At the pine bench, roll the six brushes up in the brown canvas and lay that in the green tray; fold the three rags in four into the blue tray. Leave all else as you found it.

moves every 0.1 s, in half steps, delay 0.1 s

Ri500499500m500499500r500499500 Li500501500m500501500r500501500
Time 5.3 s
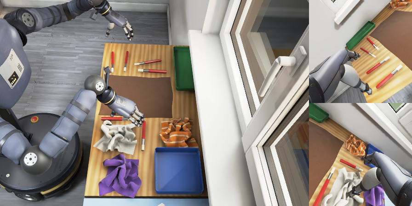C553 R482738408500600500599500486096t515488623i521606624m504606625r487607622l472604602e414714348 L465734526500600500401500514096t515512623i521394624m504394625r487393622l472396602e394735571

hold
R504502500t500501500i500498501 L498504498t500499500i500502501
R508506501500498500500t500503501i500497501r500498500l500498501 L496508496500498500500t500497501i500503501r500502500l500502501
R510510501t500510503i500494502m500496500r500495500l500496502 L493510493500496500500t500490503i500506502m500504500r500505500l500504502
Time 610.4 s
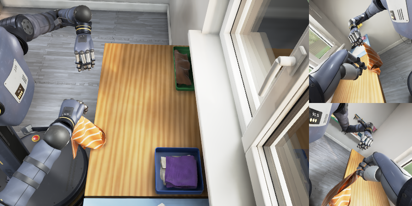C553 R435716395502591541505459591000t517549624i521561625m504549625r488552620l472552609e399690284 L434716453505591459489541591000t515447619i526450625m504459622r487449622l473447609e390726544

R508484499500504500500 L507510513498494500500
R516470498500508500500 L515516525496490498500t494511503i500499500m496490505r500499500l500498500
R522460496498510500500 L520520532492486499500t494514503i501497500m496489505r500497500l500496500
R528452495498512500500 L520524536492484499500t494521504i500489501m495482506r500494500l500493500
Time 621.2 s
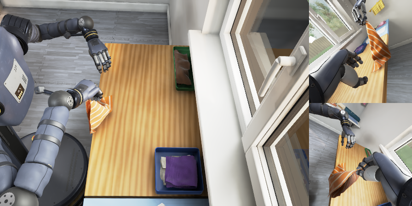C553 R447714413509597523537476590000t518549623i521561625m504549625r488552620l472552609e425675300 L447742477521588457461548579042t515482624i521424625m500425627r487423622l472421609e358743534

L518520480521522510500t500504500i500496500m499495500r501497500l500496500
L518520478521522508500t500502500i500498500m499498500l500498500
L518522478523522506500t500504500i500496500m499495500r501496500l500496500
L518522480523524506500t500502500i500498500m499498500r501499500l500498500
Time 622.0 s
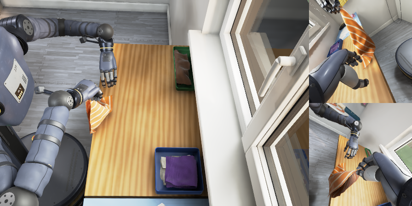C553 R447714413509597522537476590000t518549623i521561625m504549625r488552620l472552609e425675300 L454753468501599487491513599057t515489624i521417625m499418627r487416622l472414609e390734539

L515526476524526499500t500503500i500497500m499496500r501497500l500498500
L514526478522522500500l500499500
L508528485516516498500
L505528491508510499500
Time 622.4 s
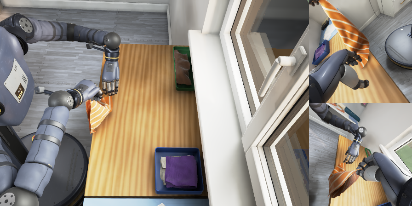C553 R447714413509597523537476590000t518549623i521561625m504549625r488552620l472552609e425675300 L457759464500600504509496600063t515492625i521414625m499414627r487413622l472411609e404736532

L502526496504504500500
L500522500
L500516500
L500512500
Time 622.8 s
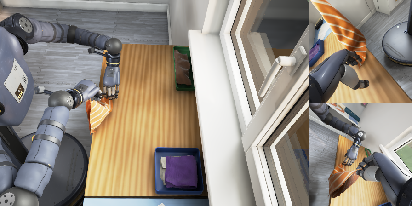C553 R447714413509597523537476590000t518549623i521561625m504549625r488552620l472552609e425675300 L458764464501600508512492599063t515492625i521414625m499414627r487413622l472411609e405737530

hold
Lm501499499
Lm502499499
Lm503499498
Lm503499498
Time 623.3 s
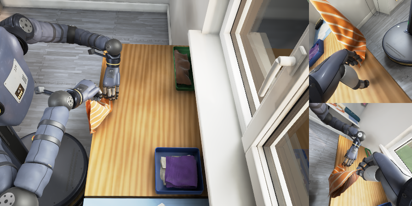C553 R447714413509597523537476590000t518549623i521561625m504549625r488552620l472552609e425675300 L458765464501600507512493599063t515492625i521414625m500414626r487413622l472411609e404738530

Lm504499499
R500500498 Lm502499500
R500504496 L500502500500502500500m500500501
R499508494500498500500
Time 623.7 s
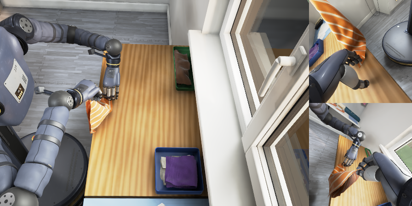C553 R447714413509597523537476590000t518549623i521561625m504549625r488552620l472552609e425675300 L458766464501600507512493599064t515492625i521414625m504413625r488413622l472411609e404738530

R503514488502498500500 L500504502
R506524479504496498500 L503504506
R509536471506496497500 L507504507500498502500
R512546462508494497500 L511506509m501500500
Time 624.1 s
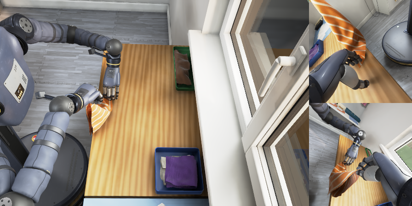C553 R447717410510597524535474590000t518549623i521561625m504549625r488552620l472552609e422678297 L458766464501600507513493599064t515492625i521413625m504413625r488413622l472411609e404738530

R516552458510494497500 L513504511502498500500
R516554458510494497500 L513504513502496500500
R516552460508494497500 L516504514
R514550464508494497500 L516504514502496500500m499501500
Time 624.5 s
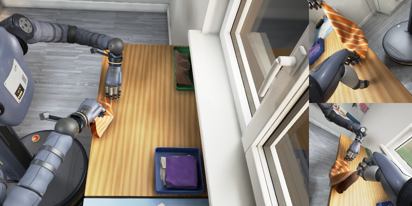C553 R450728401511594531530467589000t518549623i521561625m504549625r488552620l472552609e412686290 L460766466500600506511494599064t515492625i521413625m505413625r488413622l472411609e405737530

R513546472510496497500 L518504514502496500500
R512540485508496497500 L522504514502494500500m499501501
R513536493506496497500 L526504515502494500500
R512532499508498497500 L530504517502494500500i499501501
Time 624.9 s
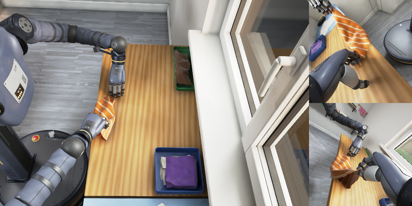C553 R453738395511592538527461588000t518549623i521561625m504549625r488552620l472552609e406692287 L464766469500600507508493599064t515492625i521413625m504414625r488413622l472411609e406737530

R512530501508498497500 L530506517502494500500
R512530501508498497500 L528506517502492500500i499501500
R510530503508498499500 L528506517502492500500
R512530503506498499500 L530506517502494500500
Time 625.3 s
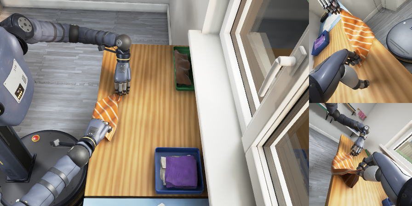C553 R456745395512589543524455586000t518549623i521561625m504549625r488552620l472552609e406697287 L470766472500600507503494600064t515492625i521413626m504414626r488413622l472411609e408736529

R512528503506498497500 L530506515502494500500i500501500
R511524505506498497500e505520506 L528506513502494500500
R511522507506500499500 L526506513502494500500
R511520509504500500500 L526506513502494500500i501500500
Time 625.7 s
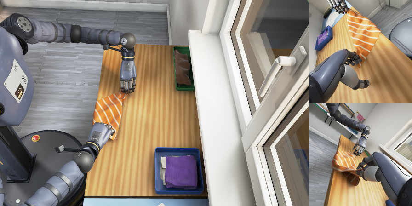C553 R458751396513587548522451584000t518549623i521561625m504549625r488552620l472552609e407703288 L476766475500600506499494600063t515492625i520414626m504414625r488413622l472411609e411735528

R509520509504500498500 L526506513502494500500m500499500
R511520509504500498500 L527506511
R511520509504500500500 L525506509502496500500
R511518509504500500500 L525506509502494500500m499500500
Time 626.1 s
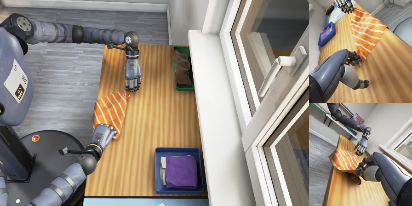C553 R460755398514585550522448582000t518549623i521561625m504549625r488552620l472552609e408708290 L481766477500600506495494600064t515492625i521414626m504414625r488413622l472411609e413734527

R509516507504500500500 L521506510
R507510505 L515506508i500499500
R502506504 L509506505502498500500
Li499500500
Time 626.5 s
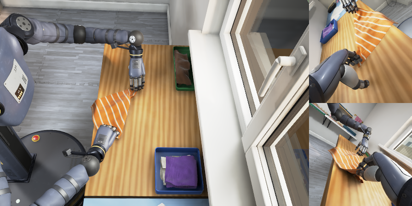C553 R462759400514584553522446581000t518549623i521561625m504549625r488552620l472552609e408713292 L486766479500600506493494600064t515492625i522414625m504413625r488413622l472411609e416734525

hold
hold
R502500500 L504506504
R506500501 L509506505
R508502501 L515506506502500502500
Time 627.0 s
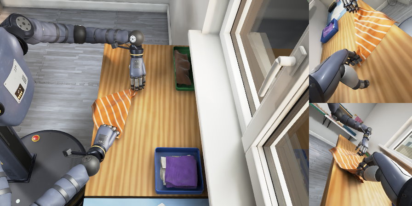C553 R462759400514584553522446581000t518549623i521561625m504549625r488552620l472552609e408713292 L486766479500600506492494599064t515492625i521414625m504413625r488413622l472411609e416733525

R510502501 L519506508
R510502501 L519508510m500500501
R510502501 L519508512
R508502501 L515508510504498500500m501500501
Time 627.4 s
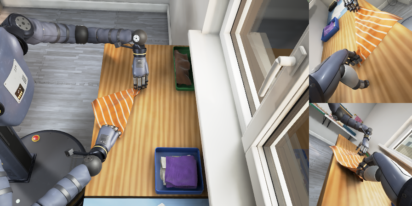C553 R464759400514584553522446581000t518549623i521561625m504549625r488552620l472552609e409714293 L490766481499600506492494600064t515492625i521414625m504414625r488413622l472411609e419732524

R506502501 L511508507
hold
L502510504502500502500
Lm499501500
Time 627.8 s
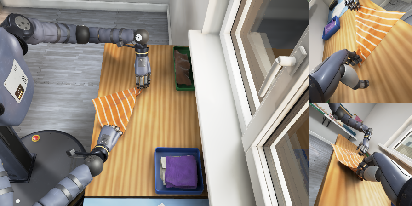C553 R465759400514584553522446581000t518549623i521561625m504549625r488552620l472552609e410714293 L492766482500600507492493599064t515492625i521414625m505413625r488413622l472411609e420732523

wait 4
R502500502 Li500501500m499500501
hold
hold
hold
L498502502502498502500
L496496502500498500500r500503500l500502500
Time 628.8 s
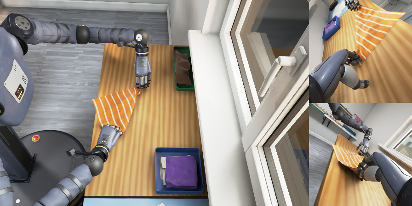C553 R465759400514584553522446581000t518549623i521561625m504549625r488552620l472552609e410714293 L492766482499600507492493599064t515492625i521414625m504414625r488413622l472411609e420731523

L492484501498496500500t500499500i500501500m500501500r500501500l500501500
R500500500 L486472500494494499500t501500500r500503500l500502500
L473476495486490498500t501495500i500503500m501502499r500505500l500505500
L458486488479486496500t500497500m501503500r500502500l500502500
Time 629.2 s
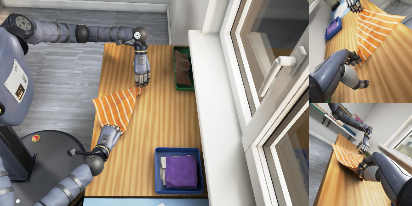C553 R465759400514584553522446581000t518549623i521561625m504549625r488552620l472552609e410714293 L491762482499600504489496599063t515492625i521415625m503414626r488415622l472413609e418731525

L448492486475484497500t500492500i500504500m500503500r500504500l500504500
L444496482473482495500t500499500i500502500m500503500r500500499l500499500
L441500480473482493500t500495500i500503500r500500499
L441500480473482493500t500501500i501500500r499500500l500500499
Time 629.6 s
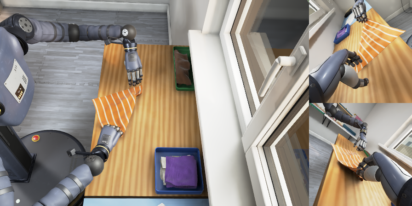C553 R465760400514584553522446581000t518549623i521561625m504549625r488552620l472552609e410714293 L480760479503599487477514596054t515486625i521418625m504418626r488419622l473417610e404737531

L442500482473482493500t500496500i500502500m500501500r500501501l500501500
L441500480473482491500t500501500i500501500r500502501l500502500
L441502480475482491500t500496500i500503500m500501500
L441506478477482490500t499500500m500503500r500502500l500502500
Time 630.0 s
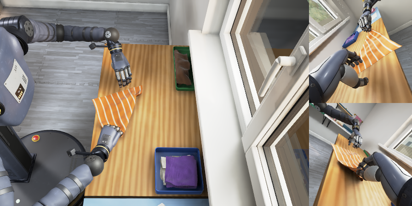C553 R465760400514584553522446581000t518549623i521561625m504549625r488552620l472552609e410714293 L468760474513594468466535587050t515484625i521420625m504419625r487419622l473417609e383741535

L441508476479480490500t500495500i500502500m500502500
L443510476479480490500t500499500i500502500m500503500r500502500l500502500
L443512476481480488500t500497500i500502500m500501500
L443514476481480488500t500501500i500502500m500503500r500502500l500502500
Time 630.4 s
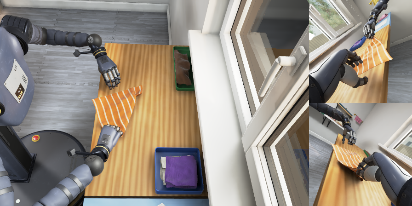C553 R465760400514584553522446581000t518549623i521561625m504549625r488552620l472552609e410714293 L455761468526586456457552574045t515482625i521422625m504421625r487421622l473419609e361746532

L445514474483482488500
L449516475485482488500t500500499m500501500r500502500l500502500
L459520478487480489500t500501500m500501500
L474526479491480491500
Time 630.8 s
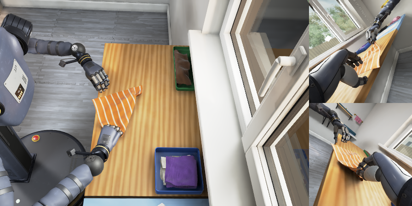C553 R465760400514584553522446581000t518549623i521561625m504549625r488552620l472552609e410714293 L444763463542576450453565559041t515480624i521424625m504424625r487423622l473421609e338749518

L487528477493480495500
L494530479496480496500t500499500l500501500
L498522480498480498500t501494500i500503500m500501500
L500512478500480498500t500498500i500502500m500502500r500502500l500501500
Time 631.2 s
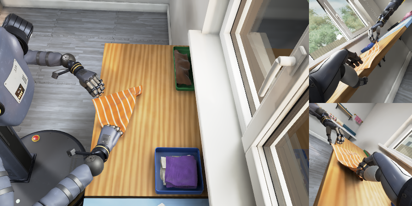C553 R465760400514584553522446581000t518549623i521561625m504549625r488552620l472552609e410714293 L441769458553571453447571547043t515482624i521424625m504425625r488424622l473422609e326751503

L499504476500480500500t501495500i500503500
L500502478500480500500t500500499i500501500m499500500l500501500
L500500484500484500500t500501500m500501500
L501500490500490500500e490496485
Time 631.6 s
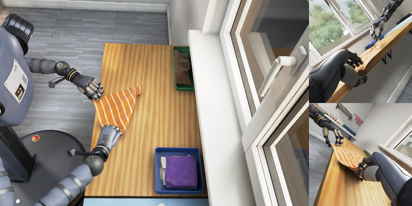C553 R465760400514584553522446581000t518549623i521561625m504549625r488552620l472552609e410714293 L441770454560570462441571538036t515477624i521427625m504426625r488426622l473423609e321751492

L502498496e498496500
L500500500500498500500e498498502
L500500500
hold
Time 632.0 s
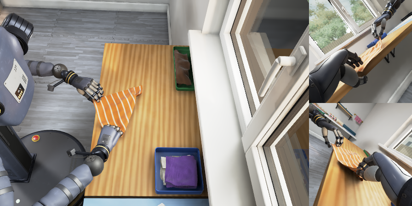C553 R465760400514584552522446581000t518549623i521561625m504549625r488552620l472552609e410714293 L441770453562570465439571535038t515480624i521427625m504427625r488426622l473424609e320750490

Lt500499500i500501500r500501500l500501500
Le501498510
L500500498t500497500i500503500m500503500r500503500l500503500
Lt500495500m500501500l500503500
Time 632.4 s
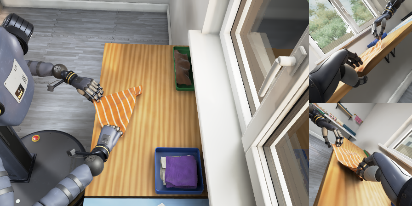C553 R465760400514584553522446581000t518549623i521561625m504549625r488552620l472552609e410714293 L441770452562570465439571535037t515479624i521428625m504427625r488427622l473424609e320750491

L502498498t500497500i500503500m500503500r500504500e503500508
L504498498t500498500m500501500r500504500l500504500e503502506
L502498498498500498500t500493498i500504499m500503499r500506500l500506500e502502498
L502500496t500496500i500505500m500505500e500502496
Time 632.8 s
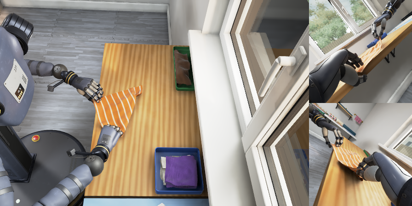C553 R465760400514584553522446581000t518549623i521561625m504549625r488552620l472552609e410714293 L441770452562570465439571535030t515475624i521431625m504430625r488431622l473428609e320750492

L502500496t500497500r500505500l500505500e502502496
L502498496t500499501i500503501m500504501l500504500e502502496
Lt500497500i500505500m500505500r500505500l500505500e500500496
L498498498t500496500i500505500m500505500
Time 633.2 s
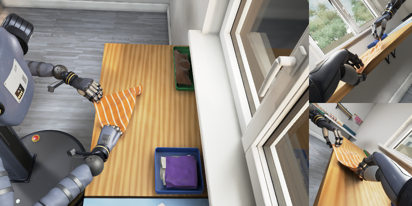C553 R465760400514584553522446581000t518549623i521561625m504549625r488552620l472552609e410714293 L442770451563569465440572535021t515471624i521436626m504435625r488437622l473435609e320751491

L498496498t500496500i500506500m500506500r500504500l500504500
L496496498t500496500m500505500
L496496500t500496500i500505500m500505500r500503500l500504500
L498496500t500496500
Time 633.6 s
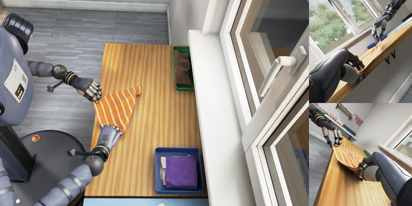C553 R465760400514584553522446581000t518549623i521561625m504549625r488552620l472552609e410714294 L441769451563569465440572535011t515467624i521441626m504441626r488441622l473439609e320750490

L498496500t500498499i500504499m500502499r500506500l500506500
Lt500491497i500507497m500503498r500508500l500507500e499498506
L500498498t501485495i499510497m500505498e502498514
Lt501485495i499509497e504498520
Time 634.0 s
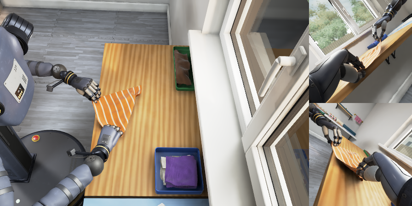C553 R465760400514584553522446581000t518549623i521561625m504549625r488552620l472552609e410714294 L441768451563569465440572535002t515462623i521447625m504445625r487447622l473445610e320750491

Le504498518
Lt501485494m500504498l500501500
Li500509496r500501499
hold
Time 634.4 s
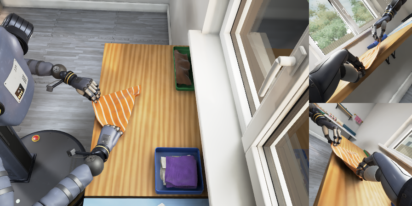C553 R465760400514584553522446581000t518549623i521561625m504549625r488552620l472552609e410714294 L441768450563569465440572535000t515461624i521447625m504446625r488451622l473449609e320750494

Ll500501500
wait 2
R500496500502502498500 L504496502500502502500
R502494500502504498500 L510490503500506502500
R504490500502506500500 L519482504502510504500
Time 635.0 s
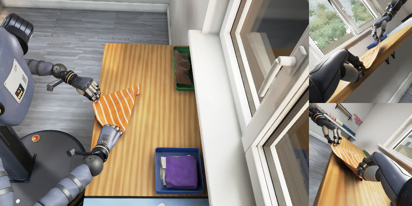C553 R465759400515583553522445581000t518549623i521561625m504549625r488552620l472552609e410714293 L441768451562570464440571535000t516461623i522446625m504446624r488451621l473450609e321750494

R506484499502506500500 L525476505503516506500
R508480499502508500500 L533468508503518506500t500488496i499506498m500503499
R512476501502510500500 L543462509505520506500t497491498i499502500m500499502
R514472500500508500500 L541460510507520507500t499493498i499504499m500499501
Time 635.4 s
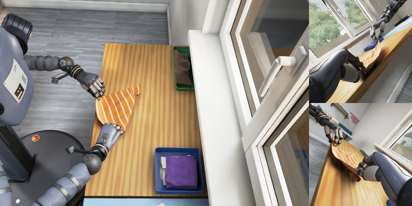C553 R467755400518583553526444578000t518549623i521561625m504549625r488552620l472552609e409712292 L447762452554573458441568544000t516461623i522448625m504449624r488451621l473450609e330755498

R512466499500508500500 L541454510507520505500t500494499i499504499r500501500
R512462499500508500500 L543452507505520506500t500494498m500501499l500501500
R514462498500508500500e514454496 L545450507505520506500m500501500
R514460498500508500500e516444498 L545448507507520505500i500505498r500501500
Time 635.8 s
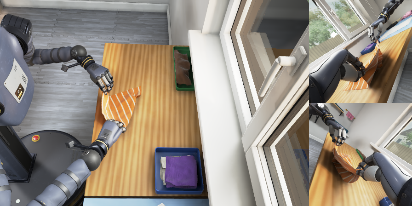C553 R470748400522583552531444577000t518549623i521561625m504549625r488552620l472552609e411705291 L456752453543578454446563556000t515461624i521447626m504448624r488452621l473450609e351759509

R512458499500506500500e514442498 L543446507507520505500
R508452499498504500500e510444499 L537442506504518504500
R504448500e506448499 L529438505504514504500
R502442500496500502500 L525434503506512503500
